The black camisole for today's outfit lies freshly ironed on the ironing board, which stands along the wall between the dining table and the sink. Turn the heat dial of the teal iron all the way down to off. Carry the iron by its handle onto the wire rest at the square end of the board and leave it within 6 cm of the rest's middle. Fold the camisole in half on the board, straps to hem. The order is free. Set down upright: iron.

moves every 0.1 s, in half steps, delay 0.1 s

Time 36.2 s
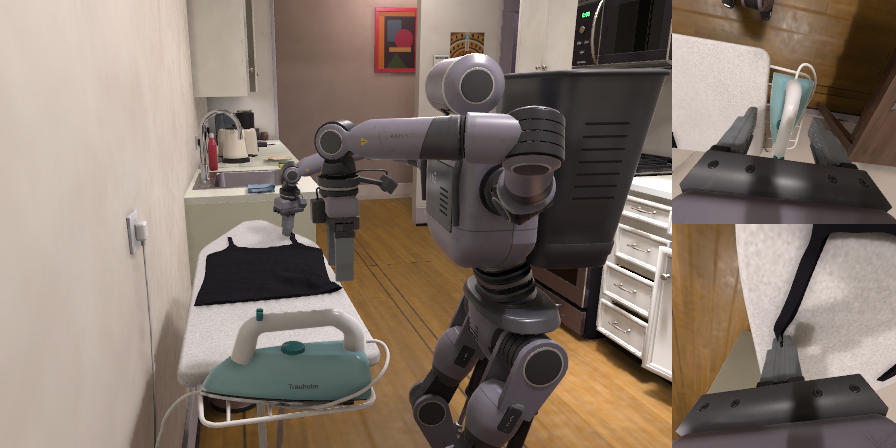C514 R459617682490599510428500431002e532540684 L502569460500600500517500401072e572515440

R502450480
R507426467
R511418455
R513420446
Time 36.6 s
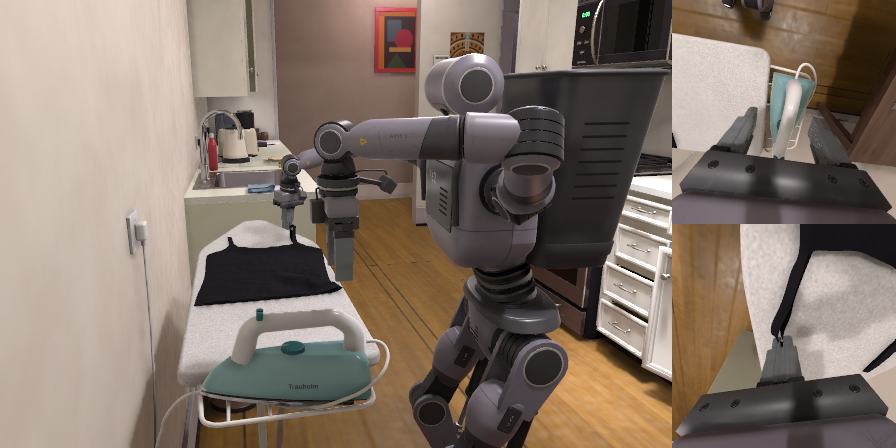C514 R460606677490599510428499431002e535535685 L502569460500600500517500401072e572515440

R513424437
R515432430
R516438424e493464482
R517446420e488464477
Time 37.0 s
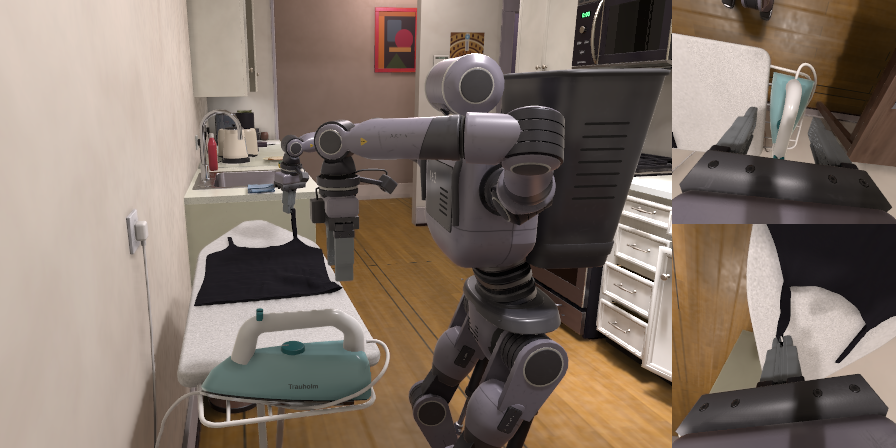C514 R462591663490599510428500431002e535528683 L502569460500600500517500401072e572515440

R517452416e487468475
R519458410
R519464408
R519470408
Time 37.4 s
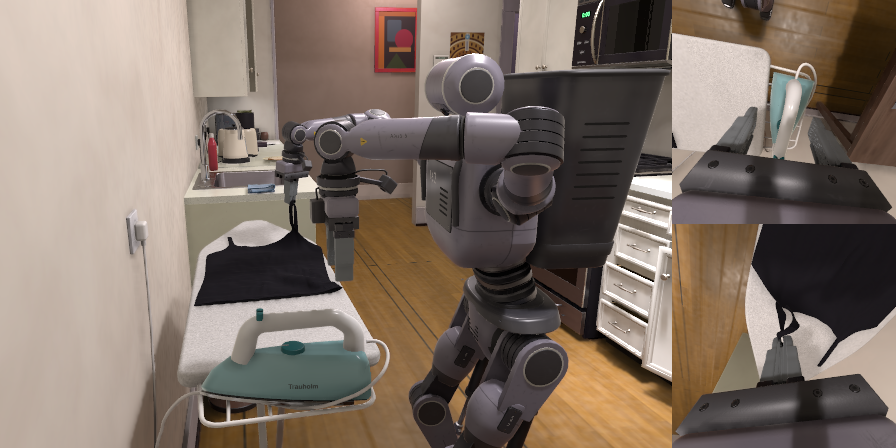C514 R466580642490599510428500431002e531522677 L502569460500600500517500401072e572515440

R520478406
R522484402e475474454
R520492402e476476450
R520498402e475482446
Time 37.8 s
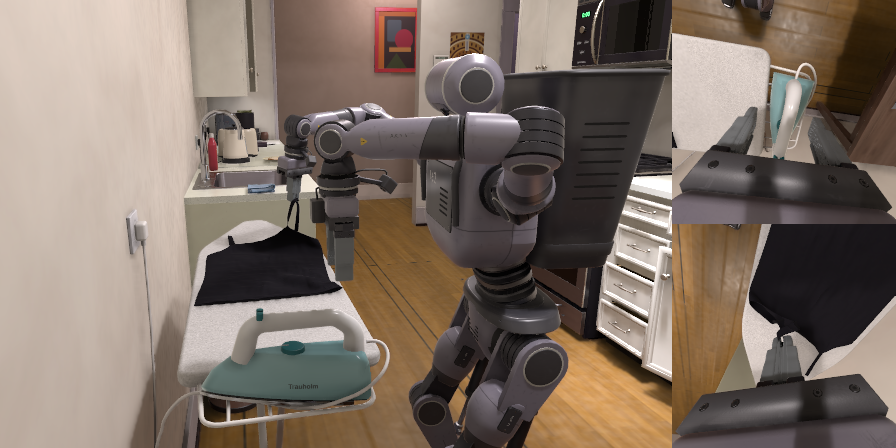C514 R470576622490599510428500431002e526517668 L502569460500600500517500401072e572514440

R520504404e473488443
R520510404e472490439
R520518404
R520524404498498500500
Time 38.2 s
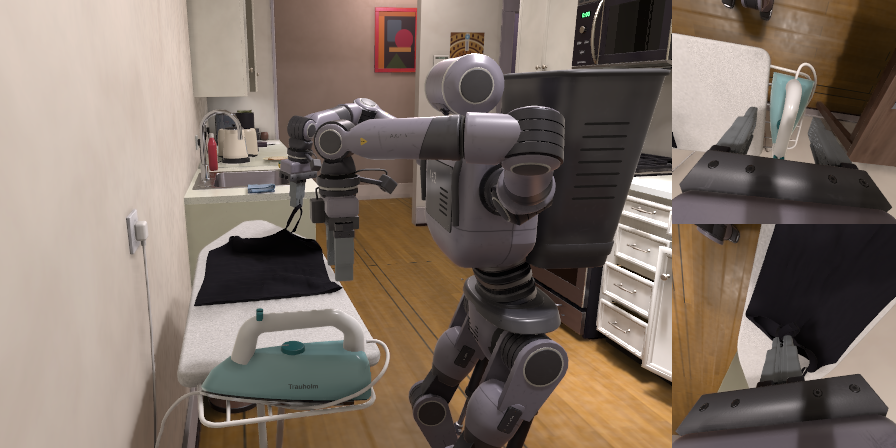C514 R474577604490599511427500431002e520515655 L502569460500600500517500401072e572515440

R520530406
R519538410
R518546414
R517552418e482518429
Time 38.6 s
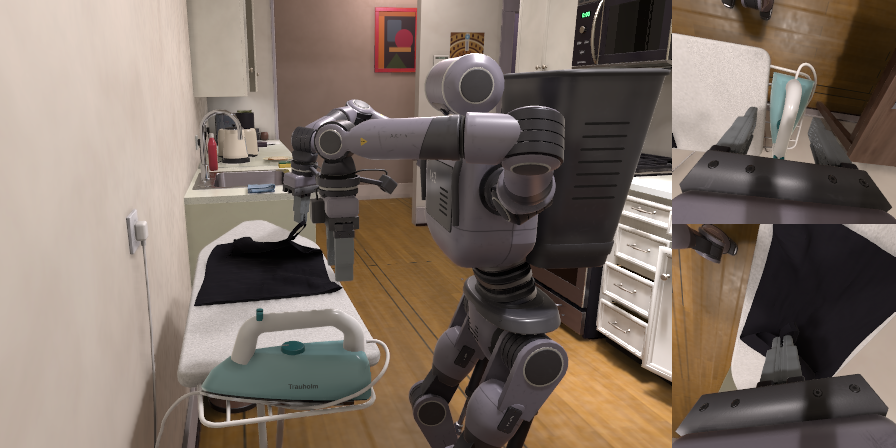C514 R478586582490599510428500431002e514517640 L502569460500600500517500401072e572515440

R514560423e484522427
R515568430
R513572437
R511574447
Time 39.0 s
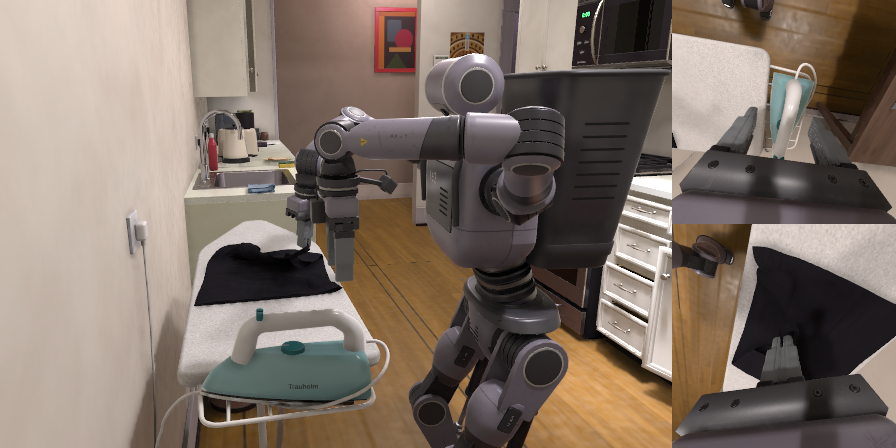C514 R481598568490599510428500431002e511524625 L502569460500600500517500401072e572515440

R507570458
R506560473
R503546484500500500533
R502526492
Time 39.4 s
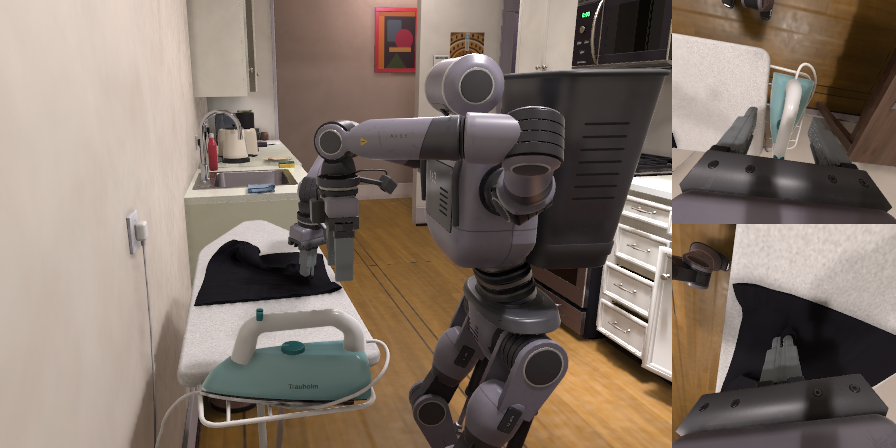C514 R483612560490599510428500430002e509532618 L502569460500600500517500401072e572515440

hold
hold
hold
hold
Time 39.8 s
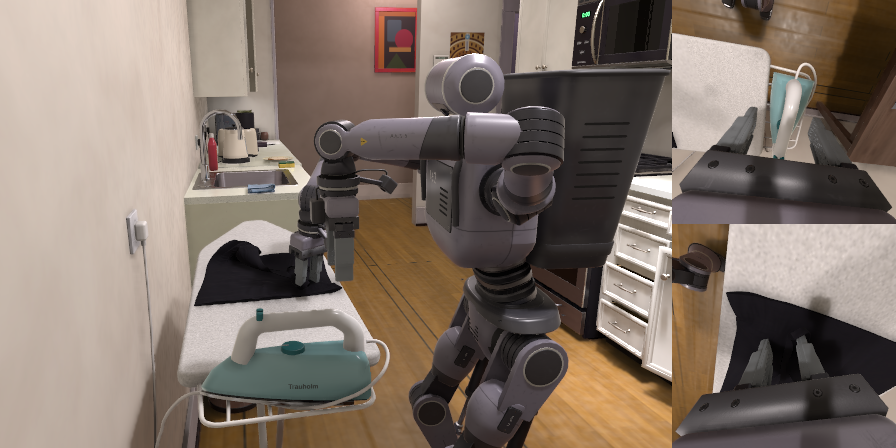C514 R483614560490599510428500431035e509533618 L502569460500600500517500401072e572515440

hold
hold
hold
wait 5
R500466500500500500521
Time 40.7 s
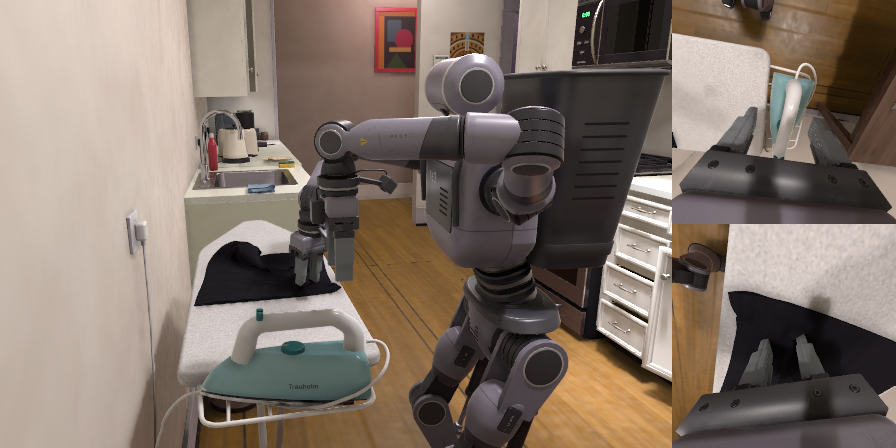C514 R483614560490599510428500431035e509532618 L502569460500600500517500401072e572515440

R497432504
R488414518502500502500
R478420536
R459440561502498502500
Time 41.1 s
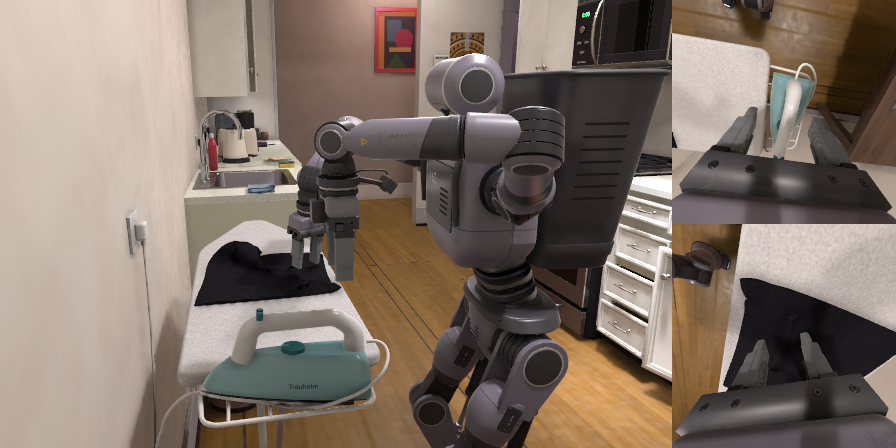C514 R480598564489599511428500431056e511524622 L502569460500600500517500401072e572515440

R447466579504498503500
R441490588504498503500e503492556
R439500589504498503500
R438504591504498503500
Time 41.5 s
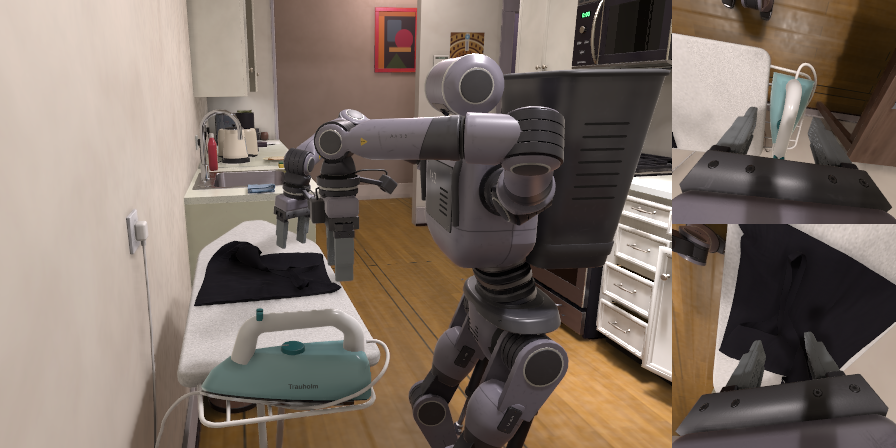C514 R468594581487598513429500429056e512522634 L502569460500600500517500401072e572515440

R439506589504500503500
R441508590503500505500
R441506590505498505500
R441506590
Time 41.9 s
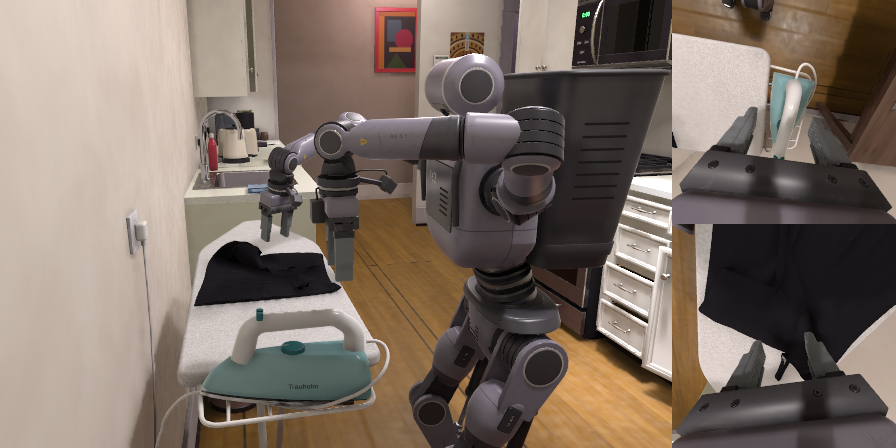C514 R456595601484598515430500429056e512525644 L502569460500600500517500401072e572515440

R439506589504498503500
R439506589503498505500
R441506588503498505500
R441512588504498503500
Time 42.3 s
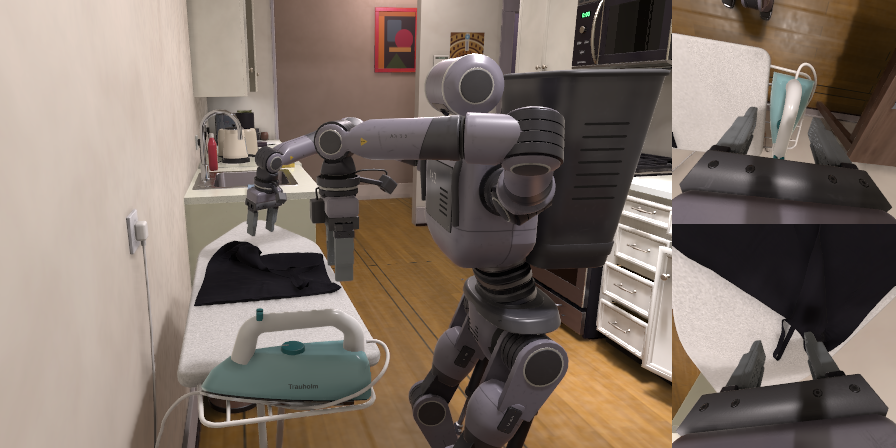C514 R443597620482597517431500428056e512530650 L502569460500600500517500401072e572515440

R441516588504500503500
R444528584504500503500
R449540577
R462556555
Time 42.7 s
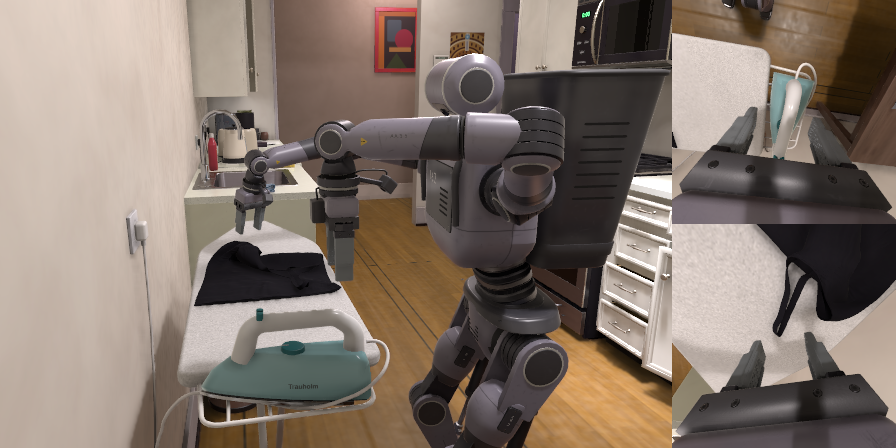C514 R430604640481596519431500427056e510538649 L502569460500600500517500401072e572515440

R475564534
R487558514
R495546503
R498526498
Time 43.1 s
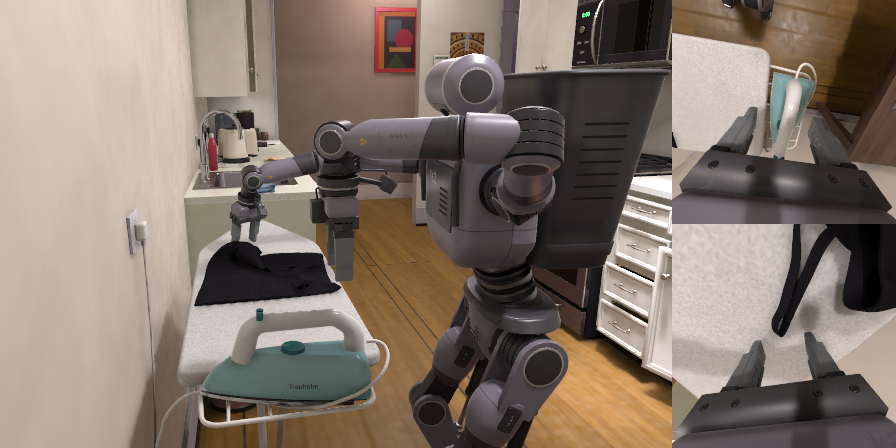C514 R428614643480596519432500427056e509547645 L502569460500600500517500401072e572515440

R500508500
hold
hold
R500500500
R502504498
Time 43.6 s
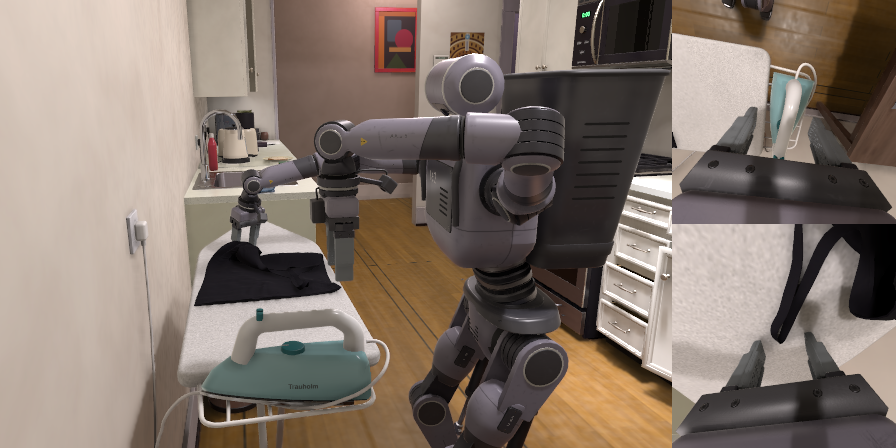C514 R428615643480596519432500427056e509548645 L502569460500600500517500401072e572515440

R503508495
R503510495
R503512496
R500512500
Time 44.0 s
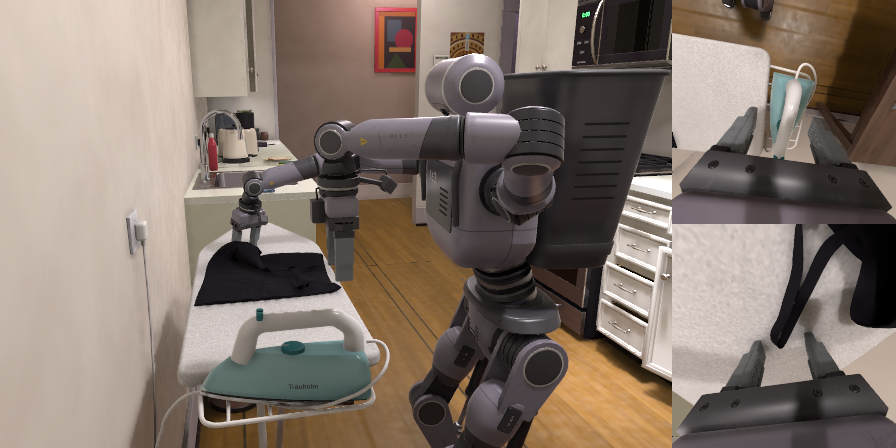C514 R429617642480596519432500427056e509548645 L502569460500600500517500401072e572515440

R500500500
hold
hold
hold
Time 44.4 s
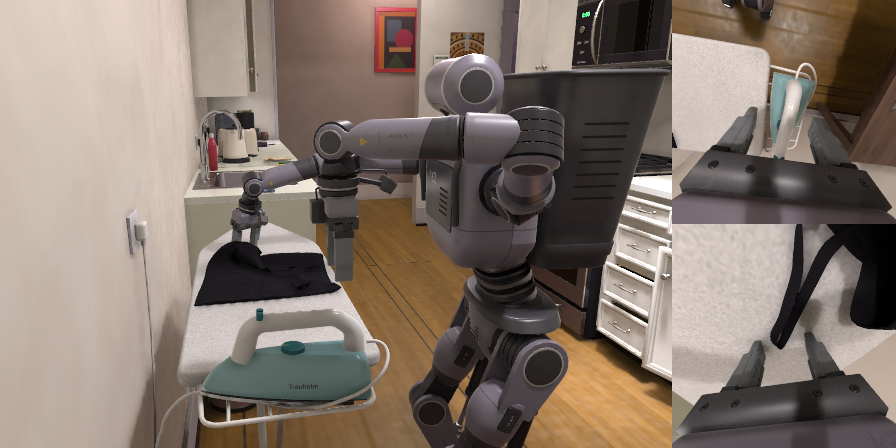C514 R429617642480596519432500427056e509548645 L502569460500600500517500401072e572515440

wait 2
R500502502
R500504502500500500460
R500504502500500500460
R500504500500500500460
R498504498500500502460
R498504498500498502492
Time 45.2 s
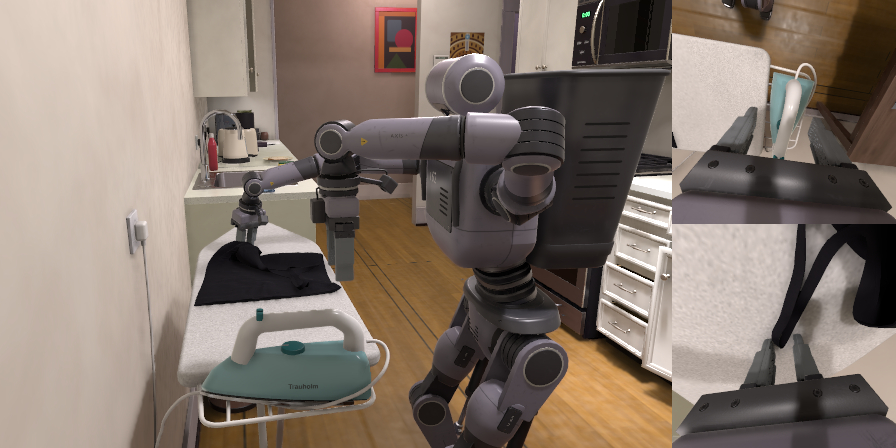C514 R429617643480596519431500427004e509548645 L502569460500600500517500401072e572515440

R498504498500498500495
hold
hold
hold
